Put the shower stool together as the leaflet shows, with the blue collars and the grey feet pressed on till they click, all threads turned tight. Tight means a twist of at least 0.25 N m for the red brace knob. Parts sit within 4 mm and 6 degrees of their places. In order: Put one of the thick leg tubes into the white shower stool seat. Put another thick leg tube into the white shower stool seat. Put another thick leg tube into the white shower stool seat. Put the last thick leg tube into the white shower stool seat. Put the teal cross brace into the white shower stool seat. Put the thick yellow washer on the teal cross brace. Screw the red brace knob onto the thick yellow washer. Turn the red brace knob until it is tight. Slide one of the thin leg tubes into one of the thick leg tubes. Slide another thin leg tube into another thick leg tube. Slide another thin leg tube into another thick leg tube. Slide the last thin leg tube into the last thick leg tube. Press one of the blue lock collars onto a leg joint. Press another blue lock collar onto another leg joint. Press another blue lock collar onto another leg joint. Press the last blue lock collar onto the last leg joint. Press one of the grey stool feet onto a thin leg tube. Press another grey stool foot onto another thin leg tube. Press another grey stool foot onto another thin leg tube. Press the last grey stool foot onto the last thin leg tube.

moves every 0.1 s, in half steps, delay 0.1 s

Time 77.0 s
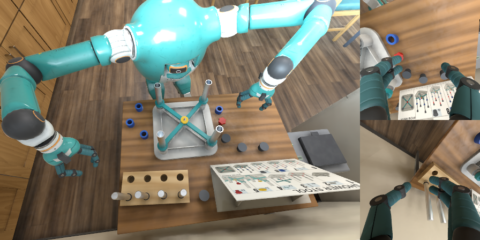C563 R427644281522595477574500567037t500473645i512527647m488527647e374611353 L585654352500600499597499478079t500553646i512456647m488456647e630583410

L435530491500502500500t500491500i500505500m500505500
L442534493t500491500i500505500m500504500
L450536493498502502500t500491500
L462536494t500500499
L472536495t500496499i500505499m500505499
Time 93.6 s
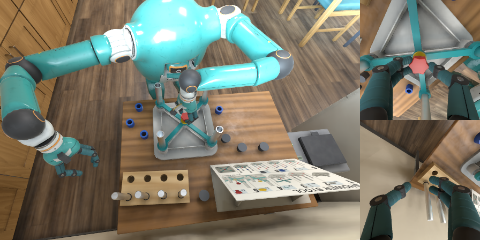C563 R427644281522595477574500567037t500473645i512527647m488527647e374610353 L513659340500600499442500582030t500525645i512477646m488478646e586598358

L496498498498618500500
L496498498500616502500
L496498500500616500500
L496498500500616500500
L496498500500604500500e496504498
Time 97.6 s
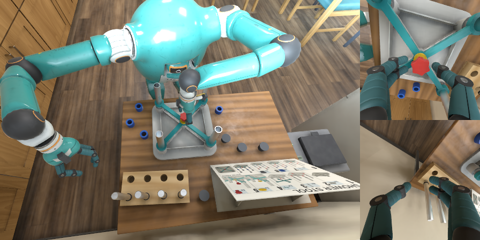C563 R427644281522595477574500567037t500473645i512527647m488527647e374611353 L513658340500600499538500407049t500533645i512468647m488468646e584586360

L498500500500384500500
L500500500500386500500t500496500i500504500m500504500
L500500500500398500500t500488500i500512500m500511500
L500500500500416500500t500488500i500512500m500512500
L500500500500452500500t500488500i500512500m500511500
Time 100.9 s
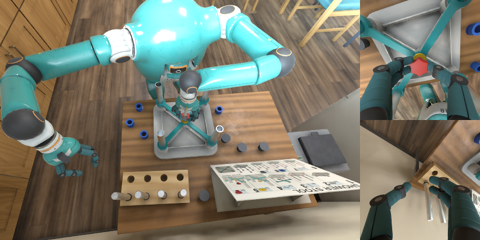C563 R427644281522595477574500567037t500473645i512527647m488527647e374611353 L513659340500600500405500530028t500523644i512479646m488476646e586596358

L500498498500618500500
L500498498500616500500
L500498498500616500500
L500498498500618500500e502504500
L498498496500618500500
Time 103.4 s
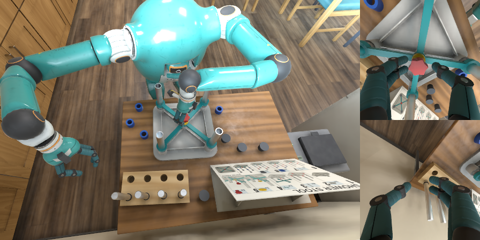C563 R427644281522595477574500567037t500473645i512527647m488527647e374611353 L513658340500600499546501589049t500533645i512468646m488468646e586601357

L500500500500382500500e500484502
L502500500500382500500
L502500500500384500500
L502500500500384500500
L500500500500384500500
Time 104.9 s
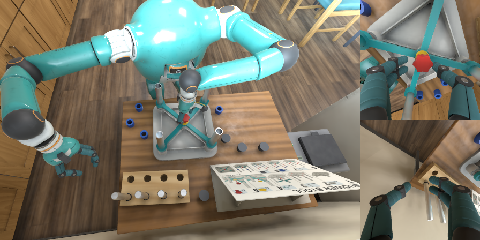C563 R427644281522595477574500567037t500473645i512527647m488527647e374611353 L513658340499600500464499407050t500534645i512468646m488467646e585589359

L502500502500384500500e494474506
L500498500500384500500
L500500500502384500500
L500502502502384500500t500498500
L500500500500386500500t500500501i500504500m500504500
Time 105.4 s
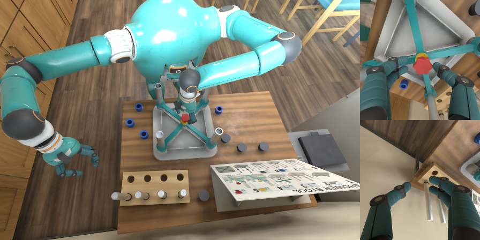C563 R427644281522595477574500567037t500473645i512527647m488527647e374611353 L513658340499600500565500424050t500535645i512468646m488467646e583584361

L498498500500396500500t500501500i500512500m500512500e490474507
L500498498500416500500
L500500498500450500500i500512500m500512500
Lt500494499i500500499m500501499
Lt500483497i500505498m500508497
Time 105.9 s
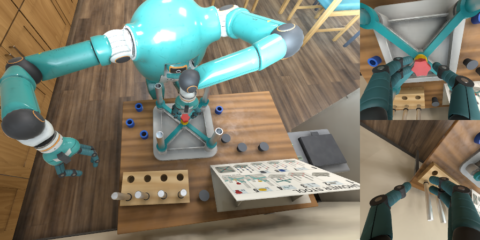C563 R427644281522595477574500567037t500473645i512527647m488527647e374611353 L512658340499600499600501496041t500535645i512479646m488476647e581579362

Lt500473492i500512495m500516494
Lt500473491i500516494m500520493
Lt500480493i500510496m500518493
Lt500478491i500511495m500521492
Lt500475490i500513495m500523491
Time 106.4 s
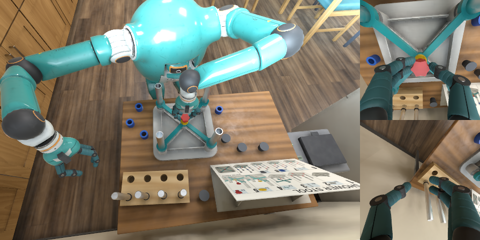C563 R427644281522595477574500567037t500473645i512527647m488527647e374611353 L513658340499600499600501497030t500527644i512483644m488476646e581579362

Lt500474489m500524491
Lt500471488i500517494m500528490
L498498500500506500500
L498500500500530500500
L500500498500558500500
L500500498500588500500
L498500500500608500500
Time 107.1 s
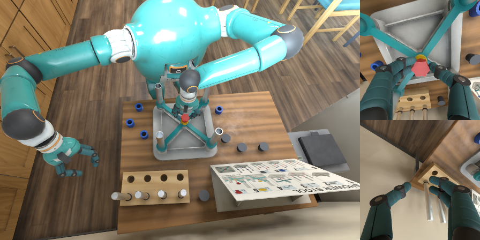C563 R427644281522595477574500567037t500473645i512527647m488527647e374611353 L513658340499600499598501483029t500526644i512484645m488477646e582580361

L496500500500616500500e504520494
L496500502500618500500
L498500502500620500500
L498500502500620500500
L500500502500618500500e502516496
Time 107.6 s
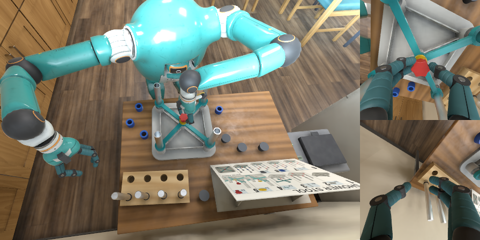C563 R427644281522595477574500567037t500473645i512527647m488527647e374611353 L513659340499600500529500404029t500526644i512484645m488477646e584586360

L498500504500618500500
L500500504500618500500
L500500502500620500500
L500500502500618500500
L500500502500618500500e502512498
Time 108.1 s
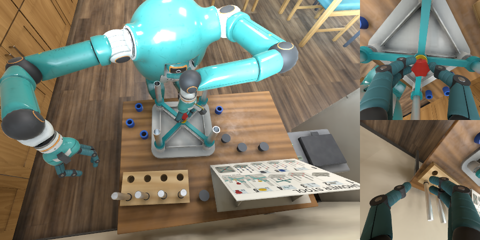C563 R427644281522595477574500567037t500473645i512527647m488527647e374611353 L513659340499600500429499430029t500526644i512485644m488477646e585592359

L502500502500618500500
L502500502500618500500
L502500500500618500500
L500500500500618500500t500476491i500511496m500523492
L500500500500616502500e504508500
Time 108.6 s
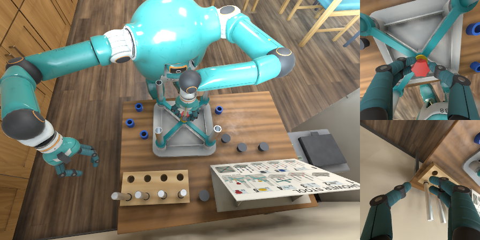C563 R427644281522595477574500567037t500473645i512527647m488527647e374611353 L513659340500600500405500530029t500526644i512485644m488477646e586596358

L502500498500616502500t500478492i500509496m500521492
L504500498498618500500t500474490i500512495m500524491
L500500498500618500500t500475491i500511496m500523492
L498500498500616500500i500512495m500524491
L500500498500616500500t500472488i500514494m500526490
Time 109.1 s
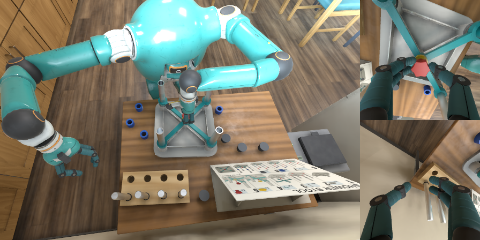C563 R427644281522595477574500567037t500473645i512527647m488527647e374611353 L513659340499600500482500598029t500527644i512485645m488477646e586600358

L500500498500618500500t500470487i500515493m500527489e502504500
L500500498500614500500t500472489i500513495m500525491
L500500498500602500500t500472488i500514494m500526490
L498500500500584500500t500470487i500515494m500527489
L498500498500550500500
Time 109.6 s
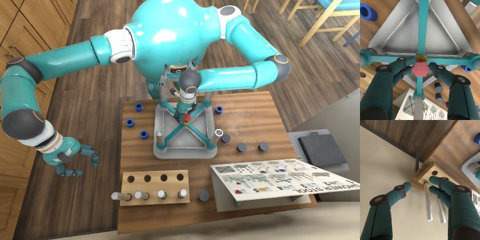C563 R427644281522595477574500567037t500473645i512527647m488527647e374611353 L513659340500600499570501572029t500526644i512485644m488477646e586602357

L498500498500518500500
hold
hold
L496500498500496502500t500484495i500508497m500514496
L496500498500494502500t500501500i500501500m500501500
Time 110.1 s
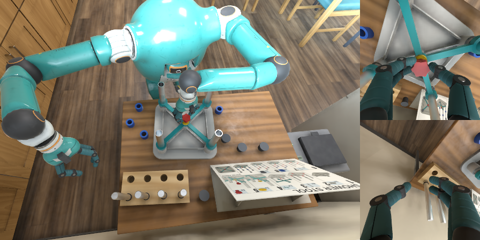C563 R427644281522595477574500567037t500473645i512527647m488527647e374611353 L513659340500600499588500547029t500526644i512485644m488477646e586603357

Lt500501500i500498500m500499500
Lt500502500i500497500m500497500
Lt500502500i500495500m500496500
L498502500500494500500t500505500i500488501m500492500
L500502500500474500500t500507500i500487501
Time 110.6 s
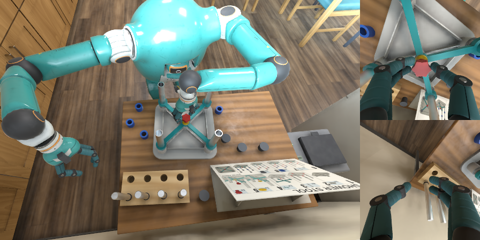C563 R427644281522595477574500567037t500473645i512527647m488527647e374611353 L513659340499600499587501550036t500531645i512482645m488474647e586603357

L500500500500448500500i500489502
L500500500500418500500t500501500i500493501
L500500500500394500500t500498501i500496501e502488502
L502500500500384500500
L502500500500384500500
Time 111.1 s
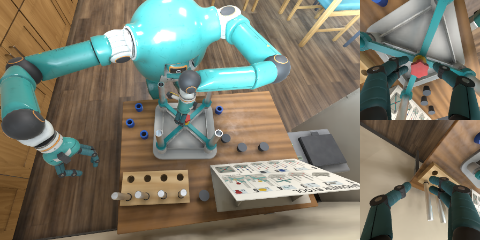C563 R427644281522595477574500567037t500473645i512527647m488527647e374611353 L512659340499600499536501593050t500535645i512469646m488468647e586602357

L502500500500384500500t500499500e500484502
L502500500500384500500
L502498500500382500500
L500500500500382500500
L500500502500384500500
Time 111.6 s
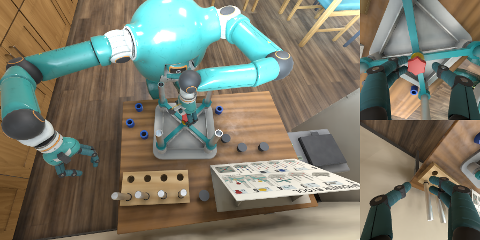C563 R427644281522595477574500567037t500473645i512527647m488527647e374611353 L513659340500600499434501575049t500534646i512468647m488467647e586598358

L500500502500384500500e496484502
L500500500500384500500
L500500502500384500500
L500500502500384500500e500480504
L500500500500382500500
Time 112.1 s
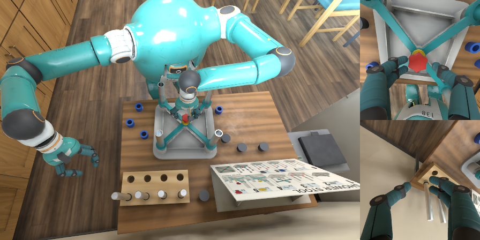C563 R427644281522595477574500567037t500473645i512527647m488527647e374611353 L513659340500600500403500478049t500534646i512467647m488467647e585595358

L498500500500382500500
L500500502500384500500
L500500500500384500500
L500500500500384500500e494478504
L498500500500384500500
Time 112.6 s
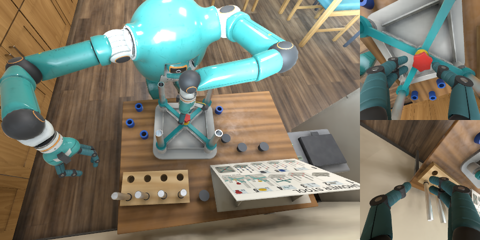C563 R427644281522595477574500567037t500473645i512527647m488527647e374611353 L513659340500600500474500403049t500534646i512467647m488467647e585591359

L498500500500382500500
L500500500500382500500
L502500502500384500500
L502500502502384500500e492474506
L500500502502386500500t500499500i500504500m500504500
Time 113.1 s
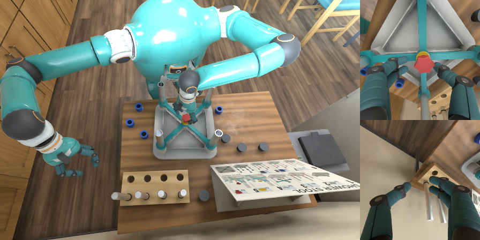C563 R427644281522595477574500567037t500473645i512527647m488527647e374611353 L512659340499600499573500432052t500536646i512467647m488467647e583585360

L498500502500396500500t500499500i500512500m500512500
L500500502500416500500i500512500m500512500
L500500500500450500500t500499500i500512500m500512500
L500500500t500495499i500500499m500500499
Lt500482496i500508497m500508497
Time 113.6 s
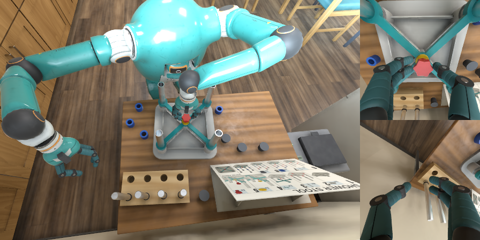C563 R427644281522595477574500567037t500473645i512527647m488527647e374611353 L512659340499600499600501497039t500535646i512480647m488480647e582580361

Lt500496500i500503500m500503500
Lt500492498i500507499m500507499
Lt500482494i500513496m500516495
Lt500474491i500517493m500521492
Lt500477492i500512495m500517493
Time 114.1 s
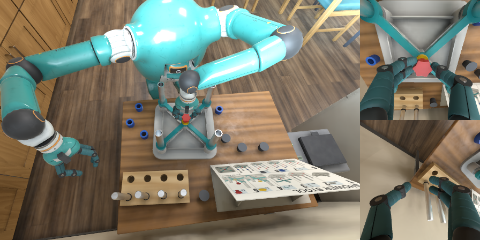C563 R427644281522595477574500567037t500473645i512527647m488527647e374611353 L513659340499600499600501497029t500530645i512487644m488481646e582580361

Lt500475491i500511495m500519492
Lt500472489i500513494m500522491
L498498498500504500500t500471488i500514493m500523490
L498498498500526500500t500469488i500517493m500525490
L498498500500554500500
L500498500500580500500m500526489
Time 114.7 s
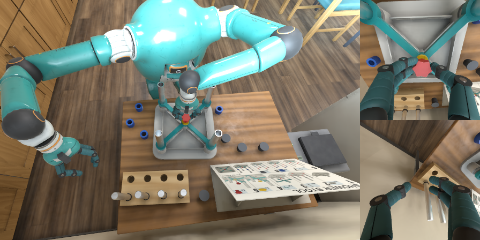C563 R427644281522595477574500567037t500473645i512527647m488527647e374611353 L513659340499600500599501490027t500529644i512488644m488481646e582581361

L500498500500598500500
L498498500498606500500e504516496
L498498500500606500500
L498498500500606500500
L498498500500606500500
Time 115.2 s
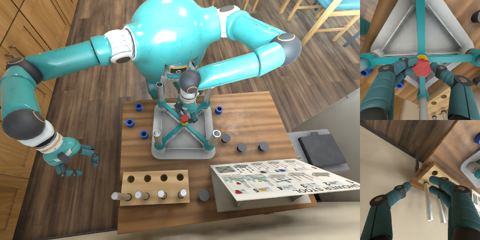C563 R427644281522595477574500567037t500473645i512527647m488527647e374611353 L513659340499600500558500418027t500529645i512489644m488482646e584586360

L498498500498608500500
L498498500498608500500e506514498
L500502500500606500500
L500506502500606500500
L498506502500608500500e500516496
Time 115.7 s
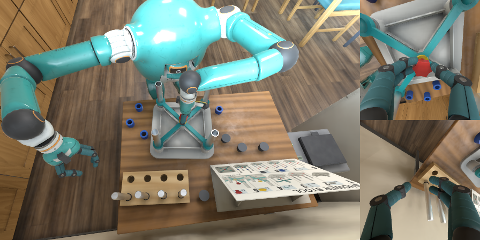C563 R427644281522595477574500567037t500473645i512527647m488527647e374611353 L513659340500600500474499403027t500529645i512489644m488482646e585591359

L498506504500608500500
L500506504500606500500
L500506504500604500500
L500506504500594500500
L502506504500578500500e498510498
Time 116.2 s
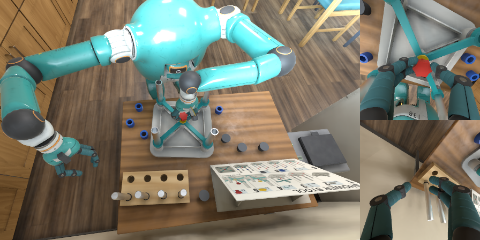C563 R427644281522595477574500567037t500473645i512527647m488527647e374611353 L513659339499600499403499476027t500529645i512489644m488482646e586595358

L502506504500546498500
L504506504502518498500
L504506504502504500500
Li500515493
L504506504500502500500
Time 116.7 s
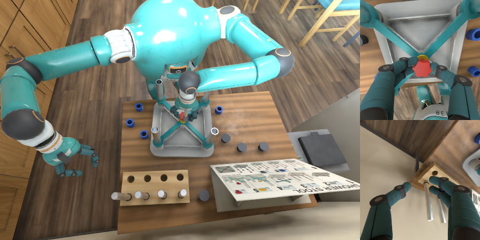C563 R427644281522595477574500567037t500473645i512527647m488527647e374611353 L513659339500600499401500512027t500529645i512489644m488482646e585596358

L504506504500516498500
L504506504502530498500
L504506504502544500500
L504506504500556500500
L504506504500560500500
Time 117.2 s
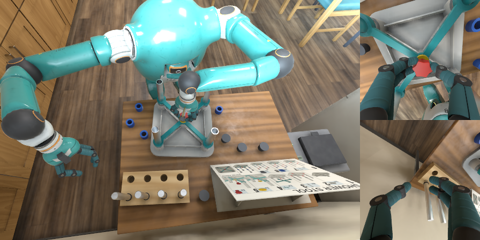C563 R427644281522595477574500567037t500473645i512527647m488527647e374611353 L512659339499600499405500532027t500529645i512489644m488482646e585597358

L504506502502560500500
L504506502502554498500e502504500
L504506502500544498500
L504506500500526500500
hold
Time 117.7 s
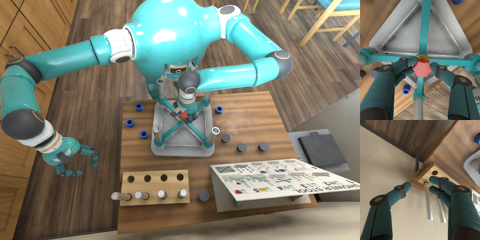C563 R427644281522595477574500567037t500473645i512527647m488527647e374610353 L512659340500600499432501573027t500529645i512489644m488482646e585598358

L506506500i500515494m500527488
hold
L506506500500502498500
L506506500500514498500
L506506500500528498500
L506506500502542500500
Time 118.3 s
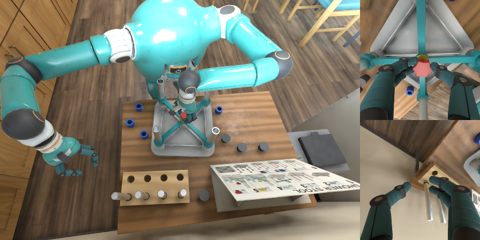C563 R427644281522595477574500567037t500473645i512527647m488527647e374611353 L512659340499600499436501577027t500529645i512489644m488482646e586599358

L506506500502550500500
L506506500500554498500
L504506500500556498500
L504506498500556500500
L506506498500554500500
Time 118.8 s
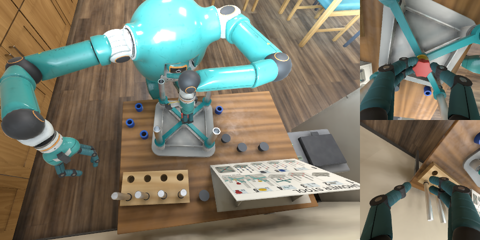C563 R427644281522595477574500567037t500473645i512527647m488527647e374611353 L512660340499600499477501597027t500529645i512489644m488482646e586600357

L506506498500548498500
L504506498500540498500e500498500
L504506498500524498500
L504506498500510500500
hold
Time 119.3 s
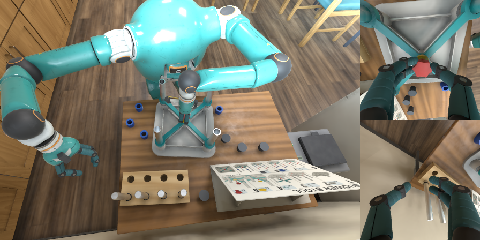C563 R427644281522595477574500567037t500473645i512527647m488527647e374611353 L512660340499600499515501599027t500529645i512489645m488482646e586601357

hold
L504506496500514498500
L504506496500530498500
L504506496500544498500
L504506496500550500500
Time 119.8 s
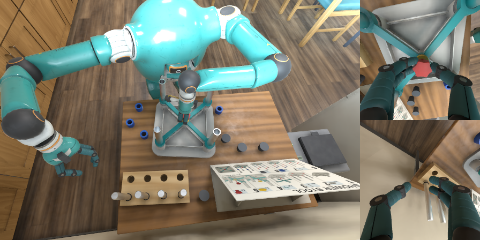C563 R427644281522595477574500567037t500473645i512527647m488527647e374611353 L512660340499600499526501597027t500530645i512489645m488482646e586601357

L504506496500550500500
L504506496500542500500
L502506498500526500500
hold
hold
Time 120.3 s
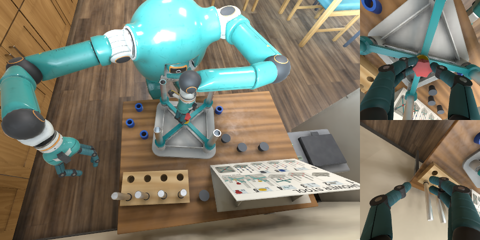C563 R427644281522595477574500567037t500473645i512527647m488527647e374611353 L512660340499600499558502581027t500530645i512489645m488482646e586602357

hold
Re502516494
R498500498e503530490
Re505538488 Li500514494m500527487e500504500
R498502500e507542488
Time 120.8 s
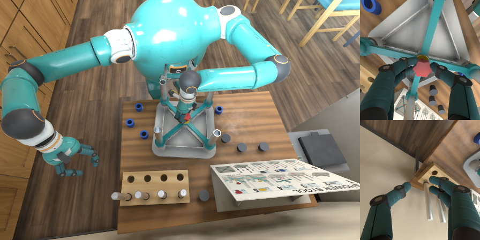C563 R427644281522595476574500568037t500473645i512527647m488527647e374614352 L512660340499600499559502581027t500530645i512489645m488482646e586602357

R498500500e509544487
Re513546483
Re515546483
Re517544483
R500498498
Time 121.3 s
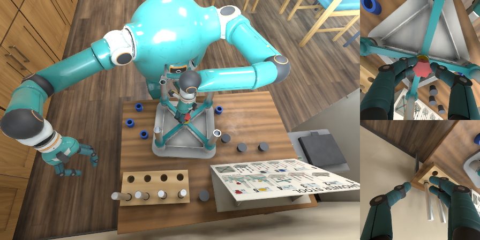C563 R427644281522595477574499568037t500473645i512527647m488527647e377626348 L512660340499600499559502581027t500529645i512489645m488482646e586603357

hold
hold
hold
R513492489500498500500t500502500i500498500m500498500 L502504498t500484496i500507498m500515495
R529480478498496500500t500507499i500494499m500494499e507458480 Lt500499500i500501500m500501500
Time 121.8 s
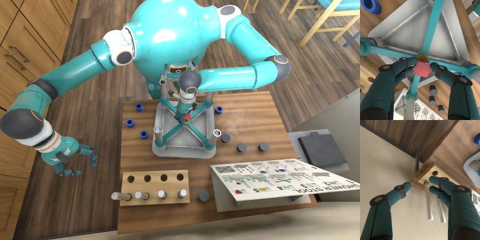C563 R427644281522595477574499568037t500473645i512527647m488527647e379629347 L512660340499600499559502581027t500530645i512489645m488482646e586602357

R550462463498492498500t500503500i500497500m500497500e514434469 Lt500501500i500499500m500499500
R566452452498488498500t500509498i500492498m500492498e526418459 L502504498t500502500i500497500m500497500
R562450453496490498500t500497501i500501501m500502501e532424458 Lt500503500i500496500m500496500e500500500
R550460459498492496500e532452462 Lt500507500i500487501m500488500e502502500
R544462464498492496500i500504501m500504501e538480458 Lt500508500i500479501m500488500e500500500
